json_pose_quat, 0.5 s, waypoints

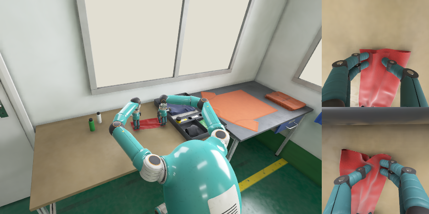R 586 -109 817, 0 1 -100, -100 -4 0, 19, tips 0 -18 144, 12 17 145, -12 18 146. L 633 104 818, 1 0 -100, 99 -13 1, 28, tips 0 23 146, 12 -23 146, -12 -22 146. Base. Camera -362 509 1727, 70 -45 -55, -49 -87 8
{"right": {"position": [0.586, -0.109, 0.817], "rotation": [0.001, -0.721, 0.693, 0.003], "gripper": 0.019, "thumb": [0.000, -0.018, 0.144], "index": [0.012, 0.017, 0.145], "middle": [-0.012, 0.018, 0.146]}, "left": {"position": [0.633, 0.104, 0.818], "rotation": [0.003, 0.752, 0.659, 0.002], "gripper": 0.028, "thumb": [0.000, 0.023, 0.146], "index": [0.012, -0.023, 0.146], "middle": [-0.012, -0.022, 0.146]}, "base": [0.000, 0.000, 0.000]}

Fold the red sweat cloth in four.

{"right": {"position": [0.588, -0.110, 0.812], "gripper": 0.022, "thumb": [0.000, -0.020, 0.146], "index": [0.012, 0.019, 0.146], "middle": [-0.012, 0.020, 0.147]}, "left": {"position": [0.633, 0.105, 0.812], "rotation": [-0.001, 0.752, 0.659, 0.000], "gripper": 0.004, "thumb": [0.000, 0.008, 0.140], "index": [0.012, -0.012, 0.144], "middle": [-0.012, -0.012, 0.143]}}
